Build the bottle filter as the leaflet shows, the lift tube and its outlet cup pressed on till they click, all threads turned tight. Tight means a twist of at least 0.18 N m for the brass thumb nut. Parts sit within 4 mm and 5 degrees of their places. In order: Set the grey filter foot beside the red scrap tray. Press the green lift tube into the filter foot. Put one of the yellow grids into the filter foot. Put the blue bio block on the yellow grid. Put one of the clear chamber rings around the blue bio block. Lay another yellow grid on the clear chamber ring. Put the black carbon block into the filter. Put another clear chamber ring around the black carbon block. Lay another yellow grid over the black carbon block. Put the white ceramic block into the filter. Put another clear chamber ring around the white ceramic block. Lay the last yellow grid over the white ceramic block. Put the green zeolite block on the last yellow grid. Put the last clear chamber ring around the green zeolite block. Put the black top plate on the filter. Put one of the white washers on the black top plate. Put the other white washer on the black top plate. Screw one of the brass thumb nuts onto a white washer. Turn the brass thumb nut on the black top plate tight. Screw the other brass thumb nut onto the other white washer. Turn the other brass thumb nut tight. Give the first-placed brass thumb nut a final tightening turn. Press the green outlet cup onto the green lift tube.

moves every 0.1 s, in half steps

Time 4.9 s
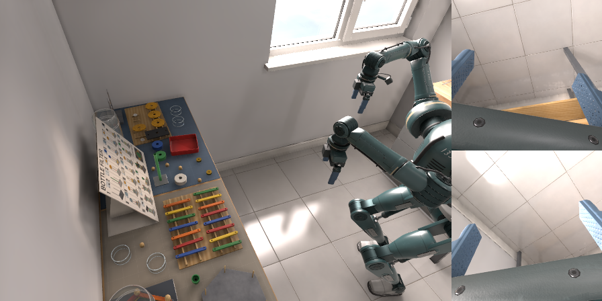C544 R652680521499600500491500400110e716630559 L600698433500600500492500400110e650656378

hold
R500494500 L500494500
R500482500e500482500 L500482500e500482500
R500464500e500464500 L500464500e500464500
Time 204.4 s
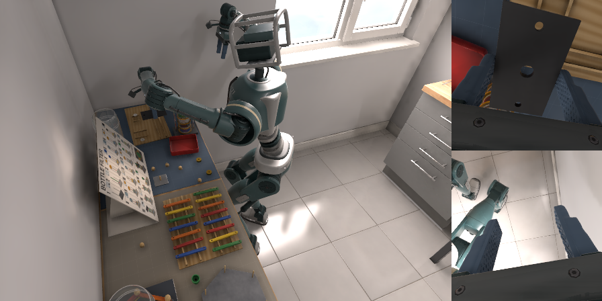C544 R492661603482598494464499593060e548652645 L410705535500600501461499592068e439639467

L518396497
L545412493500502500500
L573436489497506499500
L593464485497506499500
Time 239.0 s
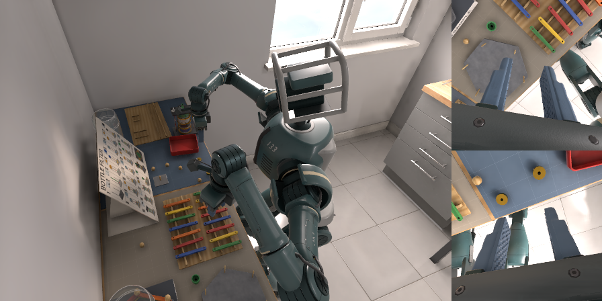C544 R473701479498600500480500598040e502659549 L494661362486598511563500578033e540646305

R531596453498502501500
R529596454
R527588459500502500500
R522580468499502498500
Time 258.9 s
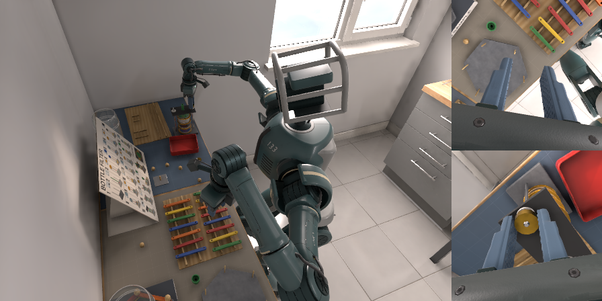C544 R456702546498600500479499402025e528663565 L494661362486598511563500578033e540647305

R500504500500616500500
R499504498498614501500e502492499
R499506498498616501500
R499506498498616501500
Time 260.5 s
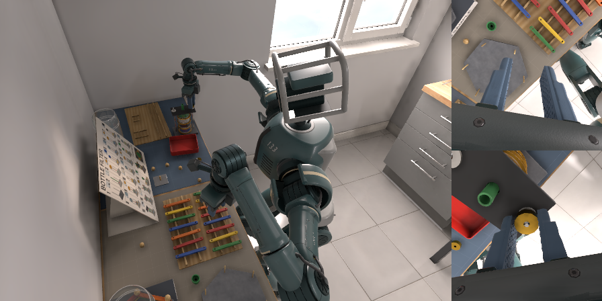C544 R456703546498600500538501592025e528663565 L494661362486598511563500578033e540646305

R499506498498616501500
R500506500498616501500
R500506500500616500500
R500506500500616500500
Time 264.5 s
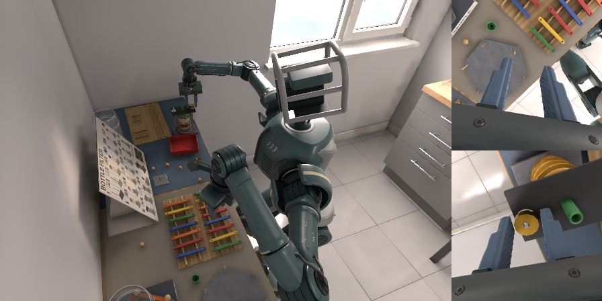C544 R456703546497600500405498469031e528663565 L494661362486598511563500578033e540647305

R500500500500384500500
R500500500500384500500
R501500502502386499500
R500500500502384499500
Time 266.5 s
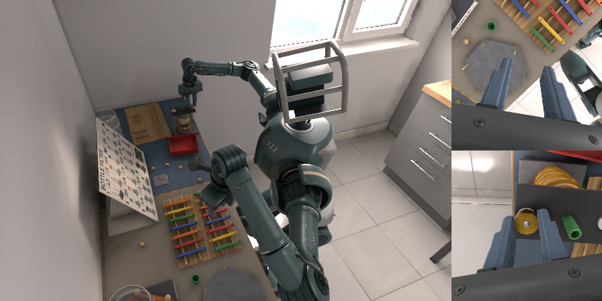C544 R456703547497600500413498450025e528663565 L494661362486598511563500578033e540646305

R499506498498614501500e502494499
R499506498498614501500
R499506498498616501500
R499506498498616501500
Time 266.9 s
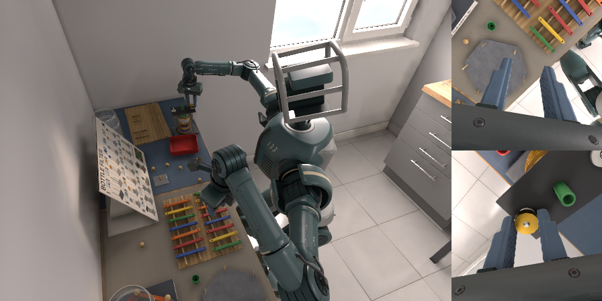C544 R456703547498600500405498530025e528663565 L494661362486598511563500578033e540647305

R499506498498616501500
R499506498498614501500
R499506498498614501500
R499506498498616501500
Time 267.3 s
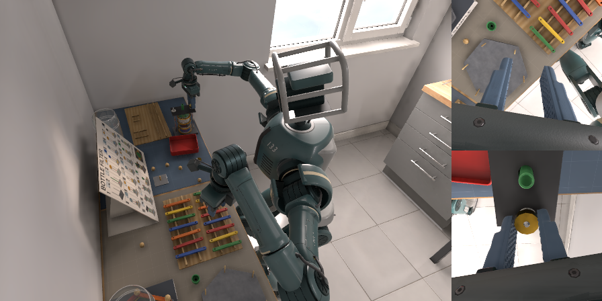C544 R456703546497600500458499591025e528663565 L494661362486598511563500578033e540647305

R499506498498616501500e504496500
R499506498498616501500
R499506498498616501500
R499506498498616501500
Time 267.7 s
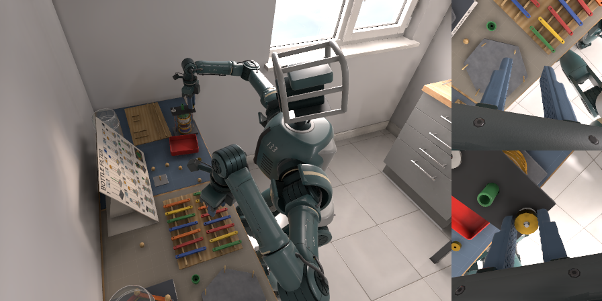C544 R456703546497600500538501592025e529663566 L494661362486598511563500578033e540647305

R499506498497616499500
R499506498497616499500
R500506500498614501500
R500506500498616501500e504496500
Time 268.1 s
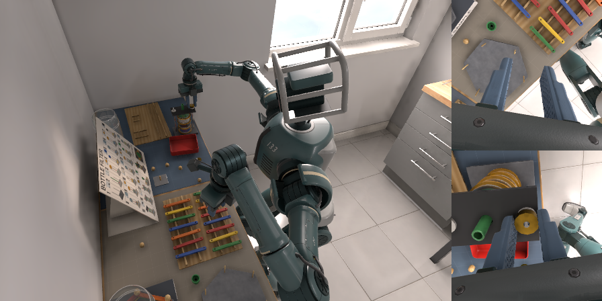C544 R456703546497600500594502534025e528663565 L494661362486598511563500578033e540646305

R500506500498616501500
R500506500500616500500
R500506500500616500500
R500506500498616501500
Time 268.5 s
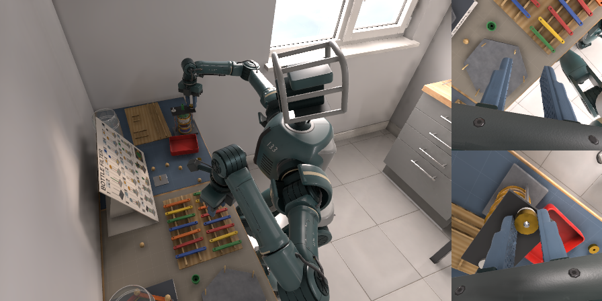C544 R456703546498600500588502453025e529663565 L494661362486598511563500578033e540647305

R500506500498616501500
R500506500500590500500
R500506500499546498500
hold
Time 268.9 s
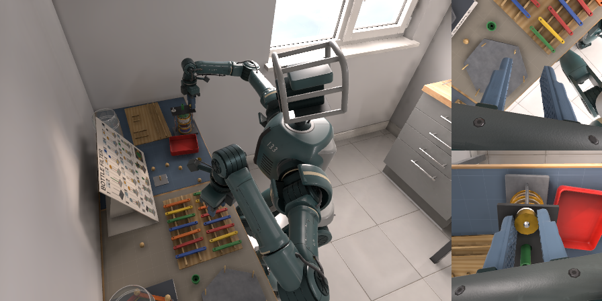C544 R456703546497600500554501416025e529663566 L494661362486598511563500578033e540647305

hold
R500506500500500500510
R500506500500500500507
R500502500
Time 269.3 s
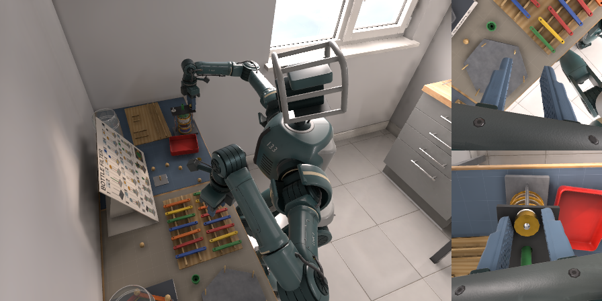C544 R456704546498600500553501415031e529664566 L494661362486598511563500578033e540647305

hold
R500498500500492500500
R500498500500456500500e502490499
R500498500500418500500
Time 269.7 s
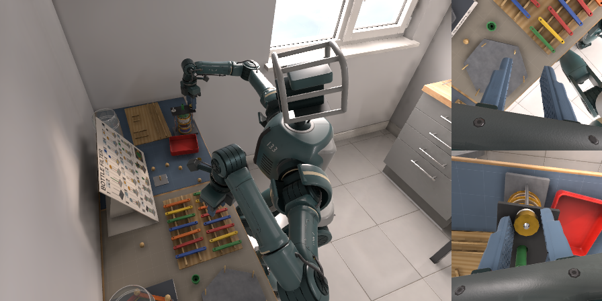C544 R456703546498600500570502428032e529663566 L494661362486598511563500578033e540647305

R500498500500396500500
R500500500500394500500
R500498500500394500500
R500498500502392499500
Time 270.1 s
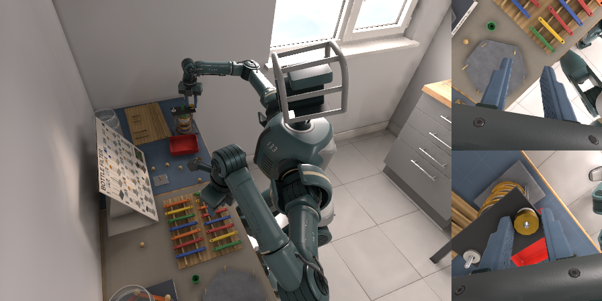C544 R456703546498600499600502496032e529663566 L494661362486598511563500578033e540646305

R500498500502394499500
R500500500500392500500
R500502500500394500500
R500500500500394500500
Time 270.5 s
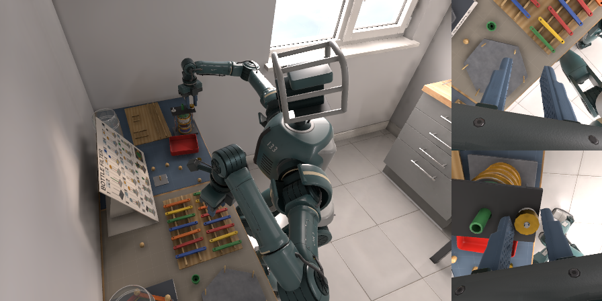C544 R456703546498600500574502567032e528663565 L494661362486598511563500578033e540646305

R500500500500394500500e502494499
R500500500500392500500
R500500500501392502500
R500500500500394500500
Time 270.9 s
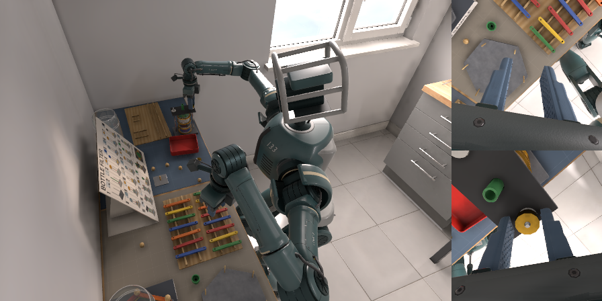C544 R456703546497600500506500600032e529663566 L494661362486598511563500578033e540647305

R500500500502394499500
R500500500500394500500
R500500500500392500500
R500500500500394500500
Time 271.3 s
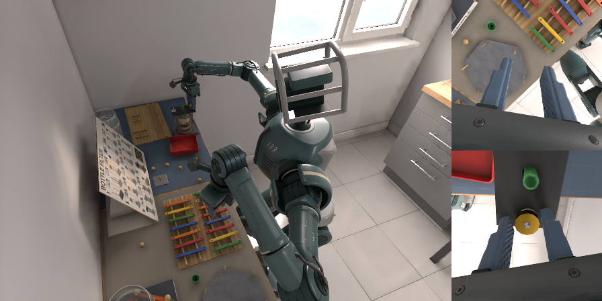C544 R456703546498600500435499576032e528663565 L494661362486598511563500578033e540647305

R500500500500392500500e502492499
R500500500500394500500
R500500500501394502500
R500502500500392500500
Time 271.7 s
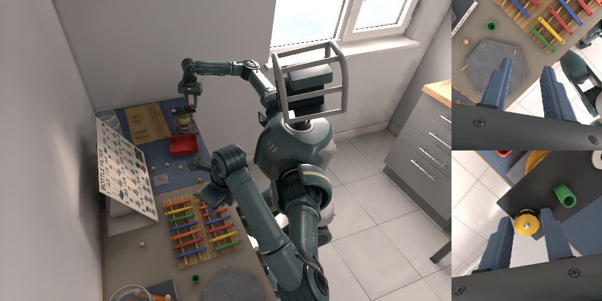C544 R456703546497600500400497509032e529663566 L494661362486598511563500578033e540647305

R500500500502392499500
R500498500502400499500
R500500500500436500500
R500502500500474500500
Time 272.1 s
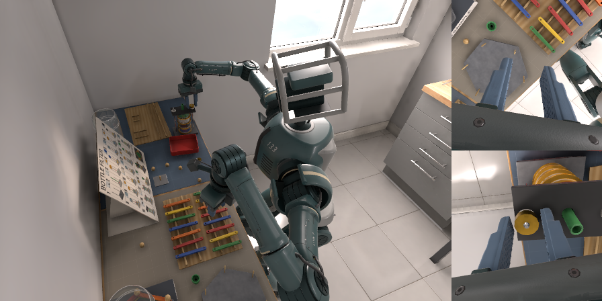C544 R456703546498600500412498453032e529663566 L494661362486598511563500578033e540647305

hold
R500500500500500500469
hold
hold
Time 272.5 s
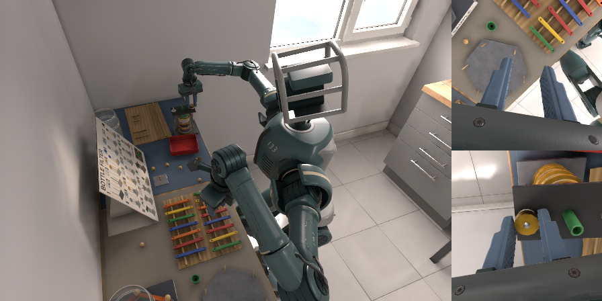C544 R456703546498600500412498453025e529663566 L494661362486598511563500578033e540647305

hold
R500500500500508500500
R500500500500546500500
R500502500500588500500
